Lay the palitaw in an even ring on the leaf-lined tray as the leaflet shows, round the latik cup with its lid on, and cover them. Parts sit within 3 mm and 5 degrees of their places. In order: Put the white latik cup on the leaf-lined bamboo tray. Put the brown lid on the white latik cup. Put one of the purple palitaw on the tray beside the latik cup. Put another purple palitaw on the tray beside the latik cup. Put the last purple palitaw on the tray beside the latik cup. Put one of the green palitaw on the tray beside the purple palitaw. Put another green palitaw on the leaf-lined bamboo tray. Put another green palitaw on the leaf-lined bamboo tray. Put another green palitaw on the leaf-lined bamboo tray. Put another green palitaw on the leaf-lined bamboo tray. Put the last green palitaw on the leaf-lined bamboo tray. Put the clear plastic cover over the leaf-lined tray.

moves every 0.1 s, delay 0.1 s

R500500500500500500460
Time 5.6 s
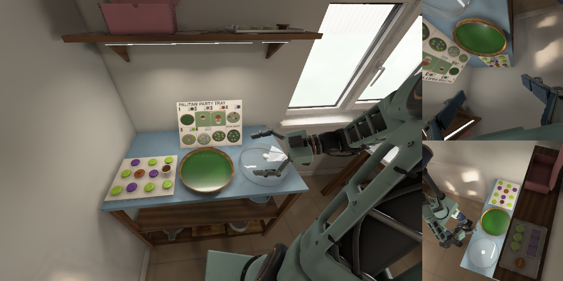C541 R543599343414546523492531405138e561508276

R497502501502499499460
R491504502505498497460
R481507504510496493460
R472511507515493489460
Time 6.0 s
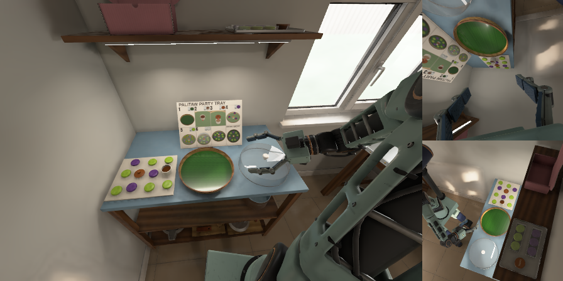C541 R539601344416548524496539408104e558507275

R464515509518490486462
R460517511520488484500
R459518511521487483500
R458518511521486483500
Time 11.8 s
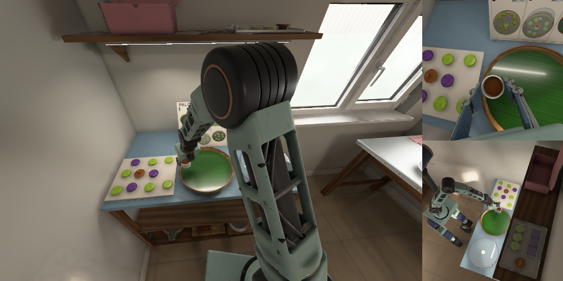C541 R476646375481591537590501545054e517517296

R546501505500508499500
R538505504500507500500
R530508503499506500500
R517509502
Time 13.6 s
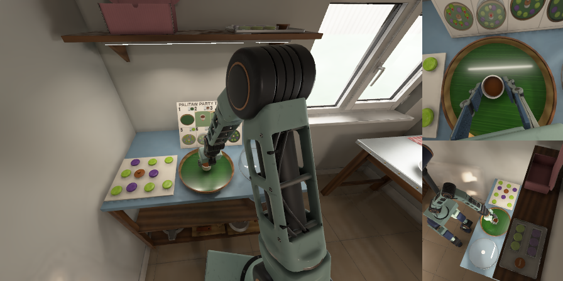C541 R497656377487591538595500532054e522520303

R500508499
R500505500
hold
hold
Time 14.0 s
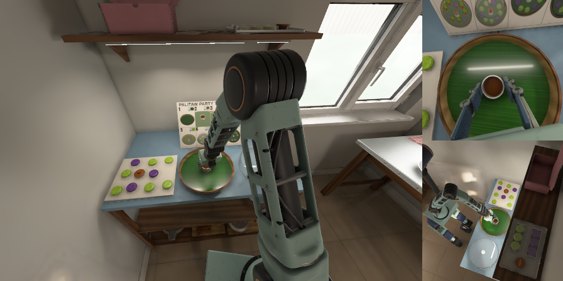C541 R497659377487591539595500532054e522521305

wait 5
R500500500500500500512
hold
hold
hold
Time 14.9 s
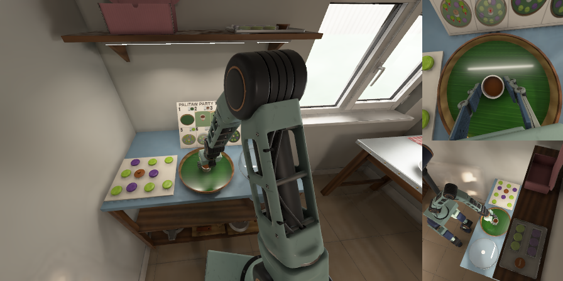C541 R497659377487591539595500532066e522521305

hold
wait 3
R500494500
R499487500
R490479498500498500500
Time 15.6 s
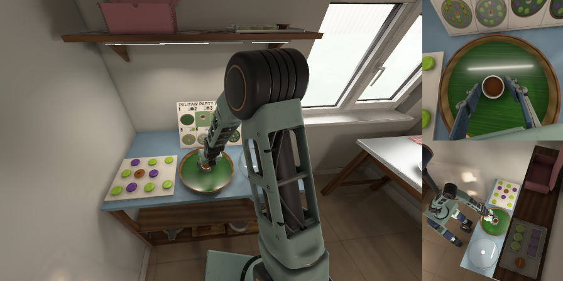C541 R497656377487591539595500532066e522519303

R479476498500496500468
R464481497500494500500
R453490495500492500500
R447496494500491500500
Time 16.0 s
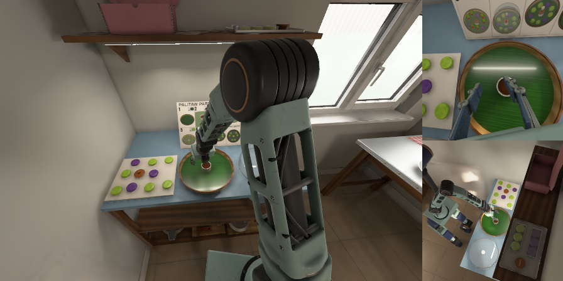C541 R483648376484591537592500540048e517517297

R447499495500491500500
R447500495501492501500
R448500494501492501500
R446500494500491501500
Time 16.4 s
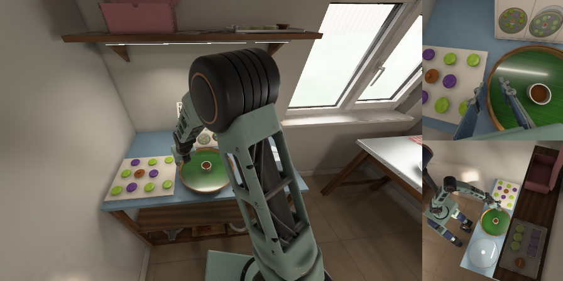C541 R460648374479591535586500551034e507521297

R447500495500491501500
R447500495501491501500
R447500494501491501500
R448500494500491500500
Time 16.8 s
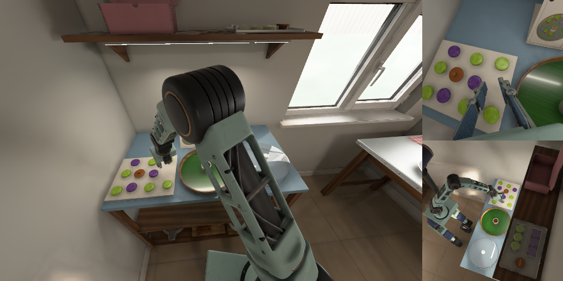C541 R436648371474591532578500563034e498527298

R448499495500491501500
R448500494500492501500
R454501495501493501500
R460503495501493501500
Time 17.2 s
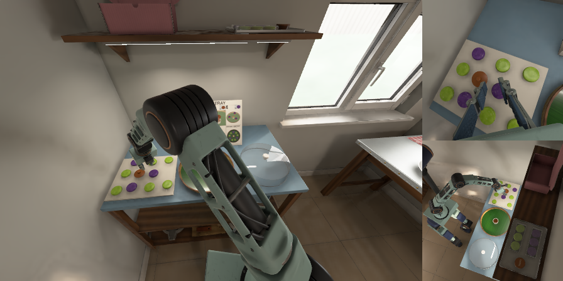C541 R414648369470591529570500572034e489535300

R470505497501495501500
R482507499500497501500
R492507499
R497505500
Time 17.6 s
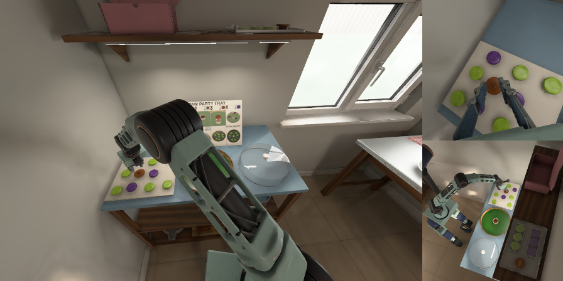C541 R405651368469591527566500575034e485540301

hold
hold
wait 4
R501504500
R501508500
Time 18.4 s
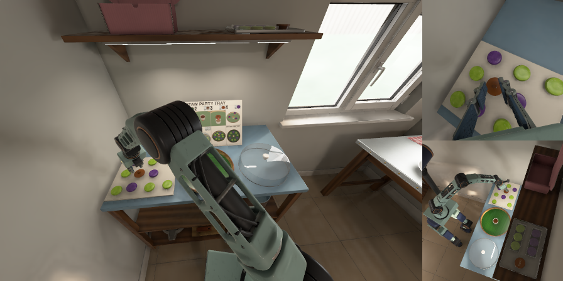C541 R405651368468591528566500575034e484540302

R500512501
R500513501
R500511500
R500507500
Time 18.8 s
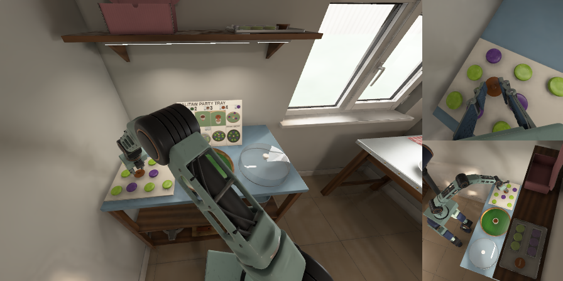C541 R405657368468591527566500575034e483543303

hold
R500501500
R500500500500500500479
hold
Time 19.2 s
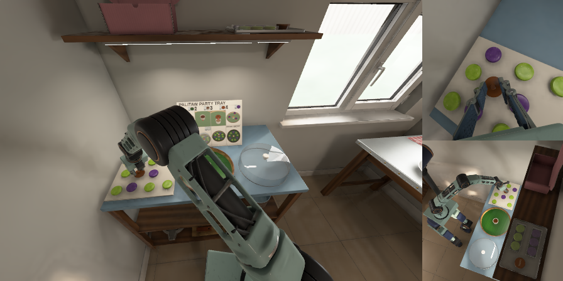C541 R405658368468591528566500575034e483543303

hold
hold
hold
hold
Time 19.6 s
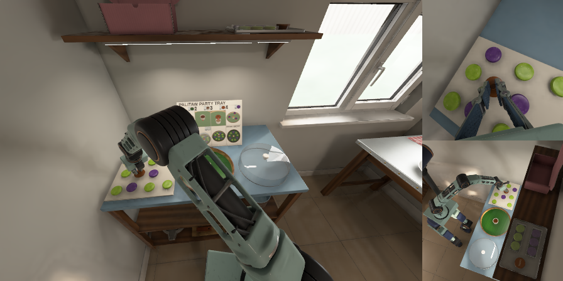C541 R405658368468591528566500575015e483543303

R500500500500500500496
hold
hold
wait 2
R500494500
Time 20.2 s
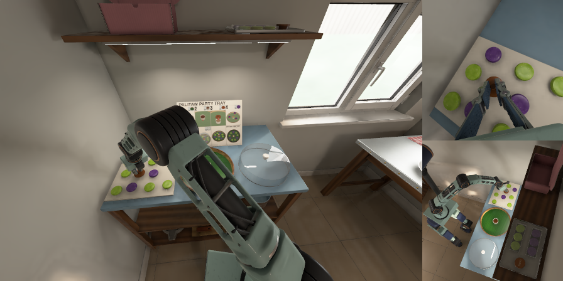C541 R405658368468591528566500575015e483543303

R501485500
R505473500500502500500
R512465501500504500500
R527468502500506500500
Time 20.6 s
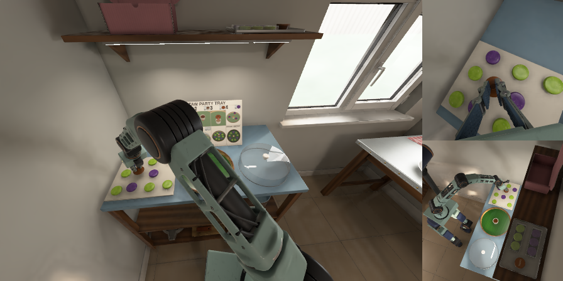C541 R407647369469590529568500573015e486537300

R542477504500508499500
R551488506500509499500
R553496506499509500500
R554500506499508500500
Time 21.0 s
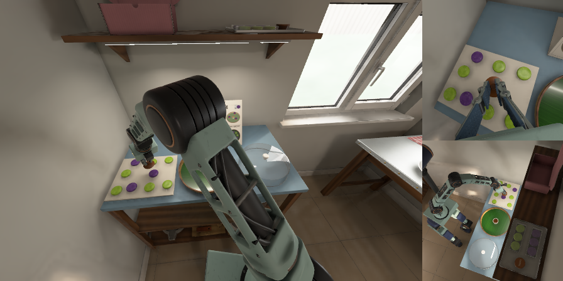C541 R428641370472590533577500564015e497526296

R556501506500508499500
R556501506500509499500
R555500506500509499500
R555500506500509499500
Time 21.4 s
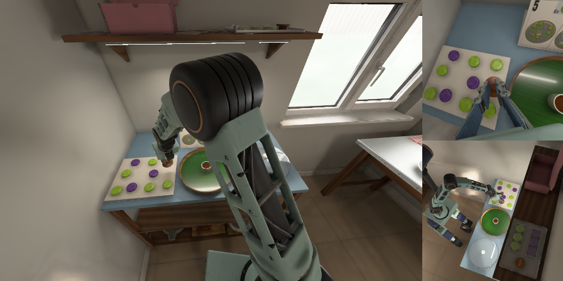C541 R452641373477590536584500554015e507519294

R555500506499509499500
R554500506499508500500
R554501505500508500500
R554501505500508499500
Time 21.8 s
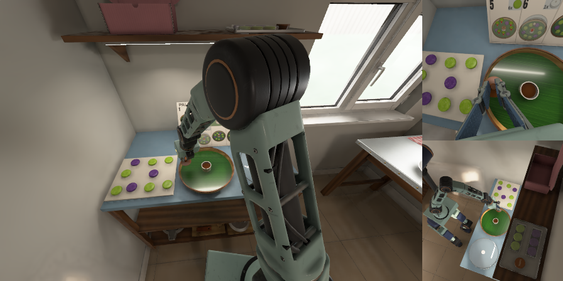C541 R477641375481590538591501542015e517515293

R550501505500508499500
R542504505500507499500
R533506504500506500500
R519508502
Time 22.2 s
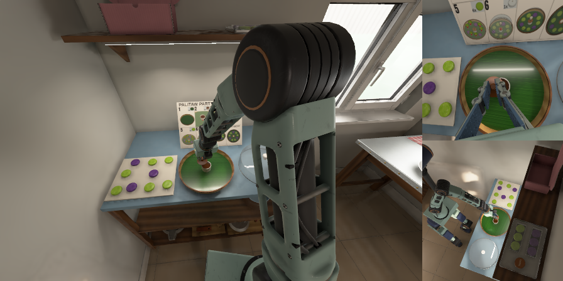C541 R495642377486590540594501533015e525513293

R509509500
R503506500500500499500
hold
hold
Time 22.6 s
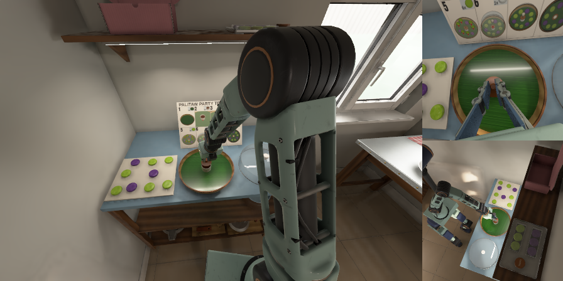C541 R498645377486591540595500532015e525514295

hold
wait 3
R500505501
R500510502
R500513501
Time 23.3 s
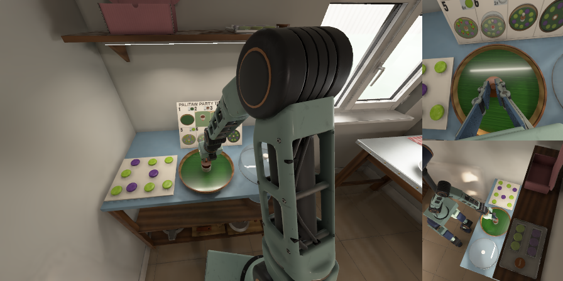C541 R497646377486591540595500532015e525515297

R500514500
R500511500
R500506500
R500502500
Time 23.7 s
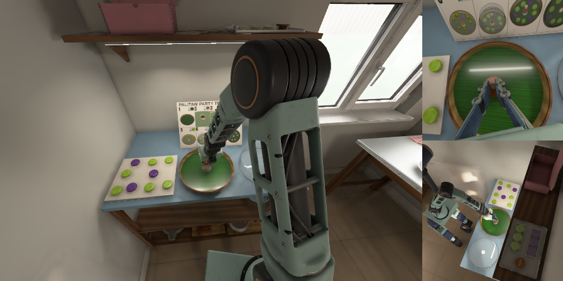C541 R497652378486591540595500532015e524517300

hold
hold
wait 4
R500501500500500500510
R500501500500500500508
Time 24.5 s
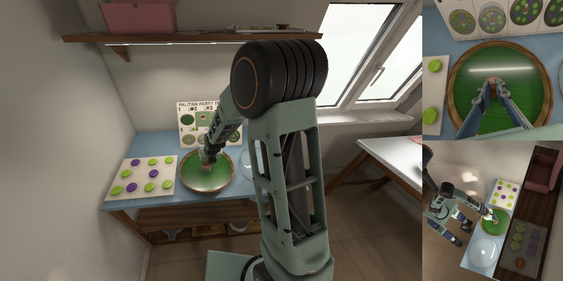C541 R497652378486591540595500532015e524517300

hold
hold
hold
hold
R500494500
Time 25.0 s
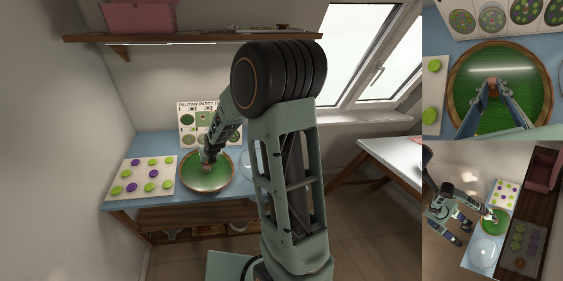C541 R497652378486591540595500532023e524517300

R498487500
R489482499500498500500
R477481497500496500540
R463486495500494500500
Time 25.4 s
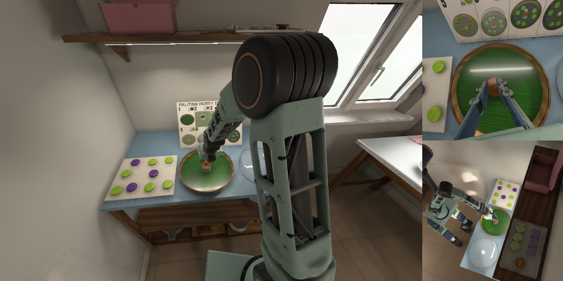C541 R494646377485591540594500534023e523515295

R453493493500492500500
R449498493500491500500
R449499493500491500500
R450500493500491501500
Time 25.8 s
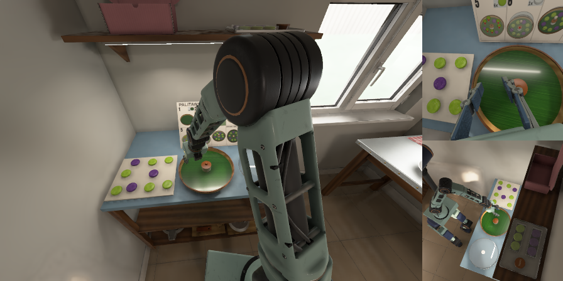C541 R474643375481591538589500545063e515516294

R449500493501491501500e479508501
R448500493501490501500e478509500
R448500493500490501500
R450500494500491501500
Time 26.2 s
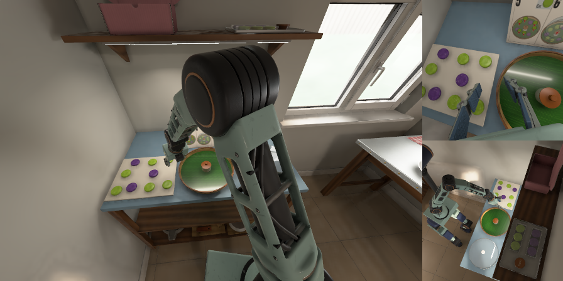C541 R451643372475590535582500557063e505520295

R450501493501491501500
R453506493501491500500
R459512494500492500500
R472519497500493501500
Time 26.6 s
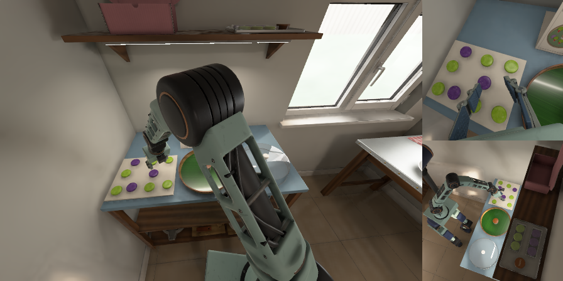C541 R430645369471590532573500568063e496527297

R486522498501495501500
R495518499
R498511500500499501500
R500505500
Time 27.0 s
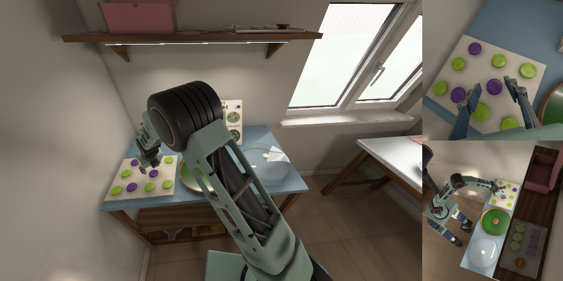C541 R424653368469590531569500572063e493532301

hold
hold
hold
hold
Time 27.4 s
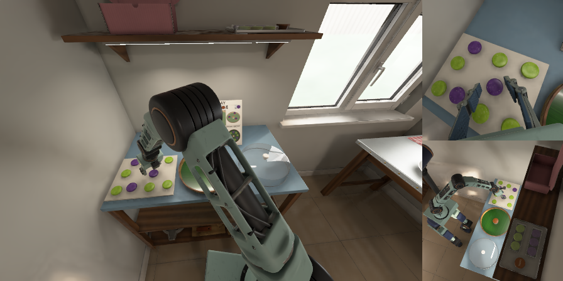C541 R424654368468590530569500572063e493532301

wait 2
R501505500
R500510500
R500514500
R500515500
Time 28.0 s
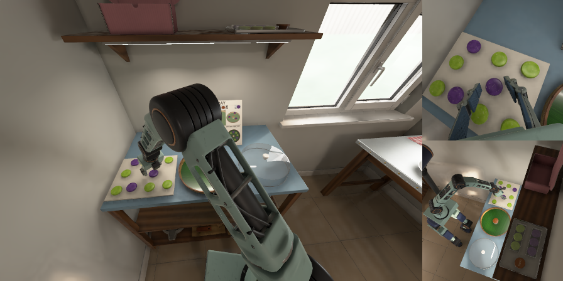C541 R424657368468590530569500572063e492534302

R500512501
R500508500
R500503500
R500501500
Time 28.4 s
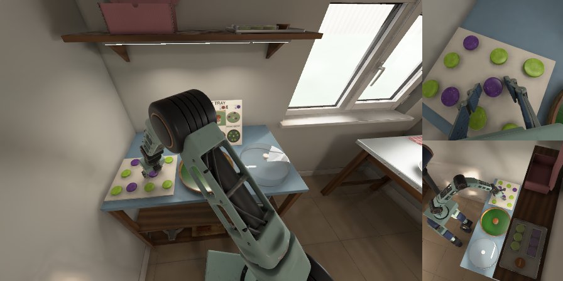C541 R424661368468590530569500572063e491536303

hold
R500500500500500500484
hold
hold
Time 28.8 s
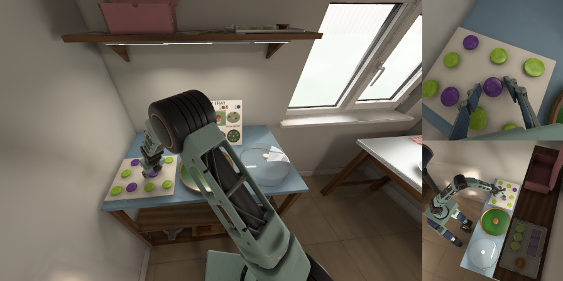C541 R424661368468590530569500572055e491536303

hold
hold
hold
hold
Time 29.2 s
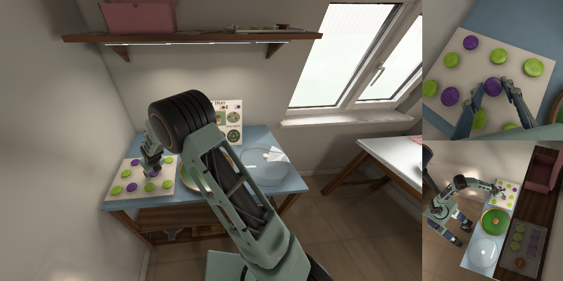C541 R424661368468590530569500572048e491536303

hold
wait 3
R500495500
R500487500
R502476502500502500500
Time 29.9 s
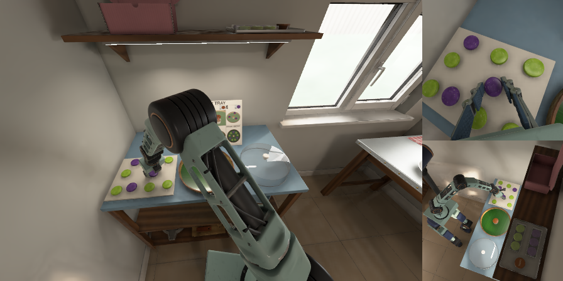C541 R424659368468590530569500572048e492534303

R507470503500504500497
R519469509500506500496
R533474516500507500509
R541485520500508500500
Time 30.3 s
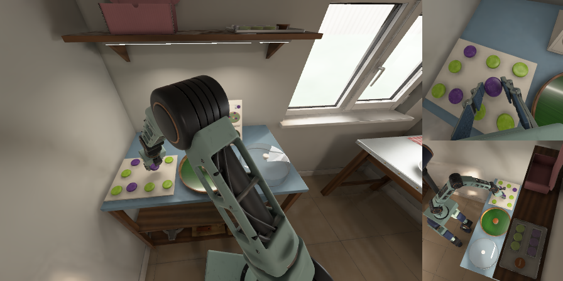C541 R433646372471590533575500566046e498527299

R546494522499509500500
R545499522499509500500
R544500521500508500500
R528501513500505499500
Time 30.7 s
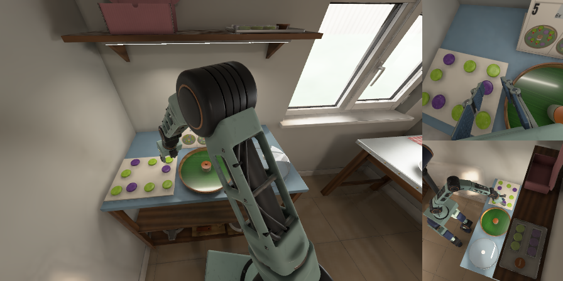C541 R453645381475590536583501556047e507524301

R509500505
hold
R500500500500500500516
R498501499
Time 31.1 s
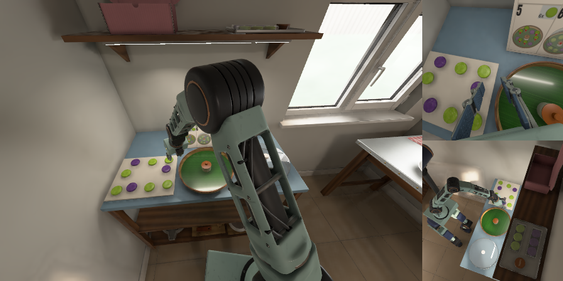C541 R455645383476590536584500555049e508524301

R493504497500499500500
R487508494500497499500
R481512491500495499500
R480514490500495500500
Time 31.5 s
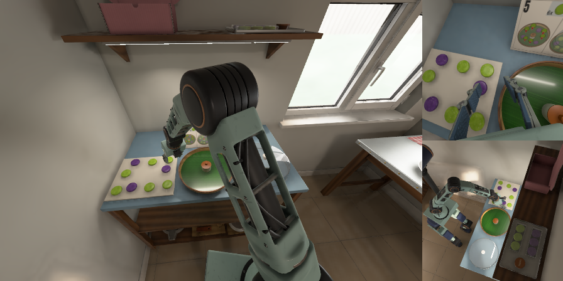C541 R450648380475590535581500558063e504526302

R483514492499496500500
R489512494499497500500
R495510497500498500500
R499506499
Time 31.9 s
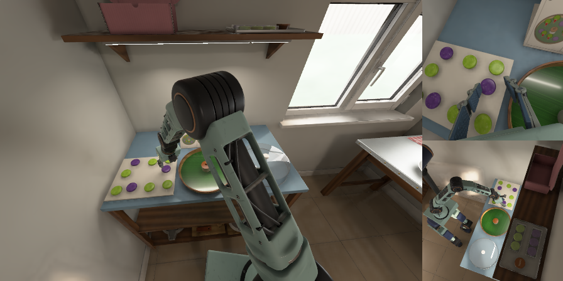C541 R444653378474591533578500562063e501529304

R500502500500499500500
hold
hold
hold
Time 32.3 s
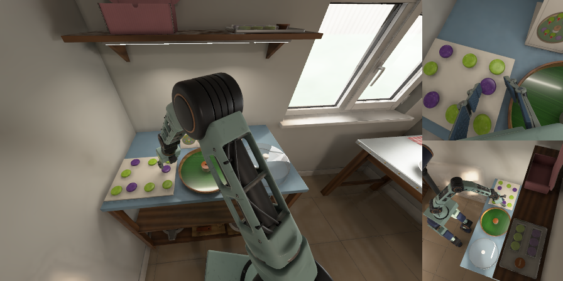C541 R444654378473591533578500563063e502529304

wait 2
R497501499
R493503497
R490507496
R489510496
R493513497
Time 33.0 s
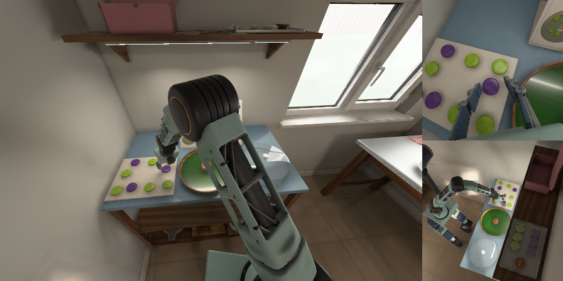C541 R441656376473591533578500563063e498531304

R498514498
R500510499
R500506500
R500503500
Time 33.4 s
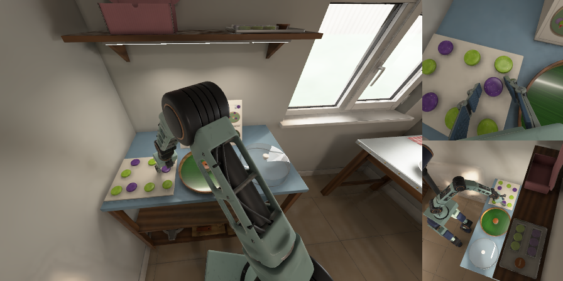C541 R440661376474591533578500563063e496533305

R500501500
hold
R500500500500500500484
hold
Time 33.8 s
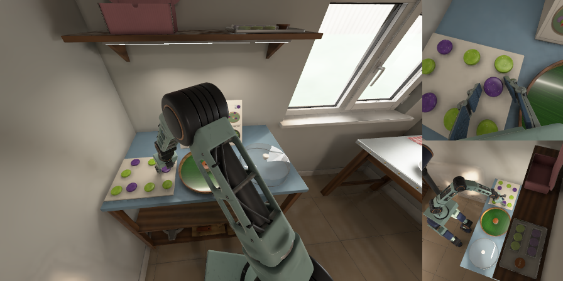C541 R440661376473591533578500563063e496534306

hold
hold
hold
hold
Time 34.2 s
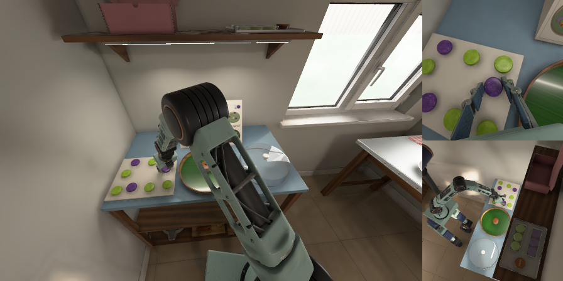C541 R440661376474591533578500563048e496533306

hold
hold
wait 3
R500494500
R500486500
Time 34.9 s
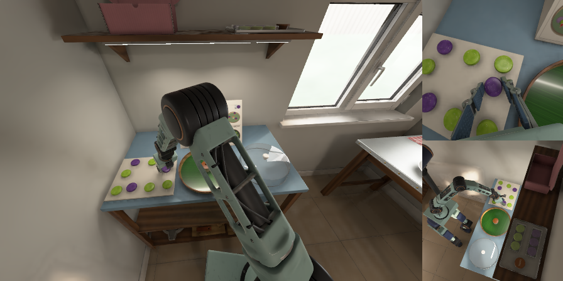C541 R440661376474591533578500563047e496533305

R504475502500502500500
R510468504500504500500
R523469511500506500500
R537477518500508500500
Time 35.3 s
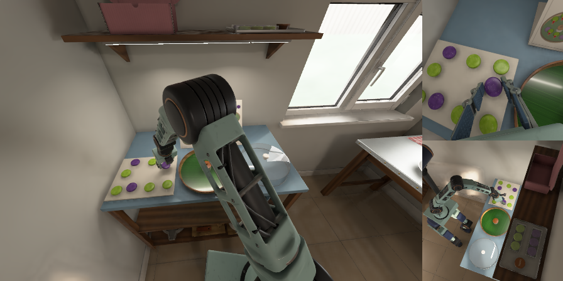C541 R443650377475590534580500560047e501526301

R544488522500509500500
R547497523499509500500
R548500524500508500500
R549500524500508500500
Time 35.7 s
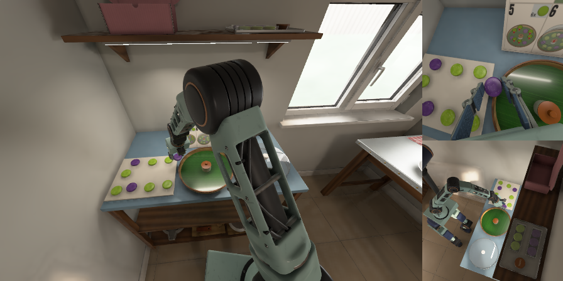C541 R463645386479591537588500548047e511523303

R548500523500509500500
R548501523500509499500
R546506522500508499500
R540511519500508500500
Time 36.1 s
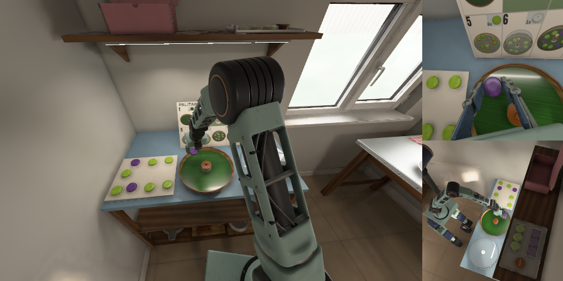C541 R484645397485591539593500537047e518524308

R529519514500507500500
R516523508501505500500
R506519503501503499500
R501513500
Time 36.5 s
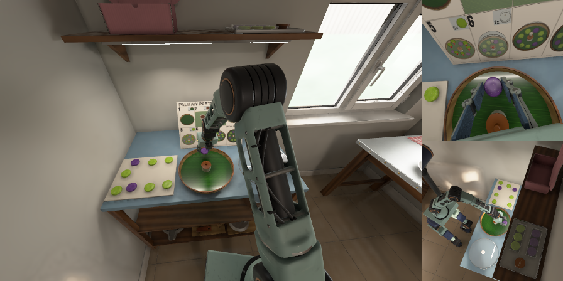C541 R495654402488591541596500528047e519528313

hold
R500502500
hold
hold
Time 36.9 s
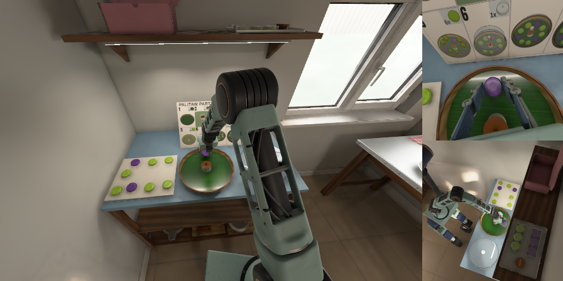C541 R495656402489591541596499528047e519529314

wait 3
R501504500
R501509501
R501512501
R500512500
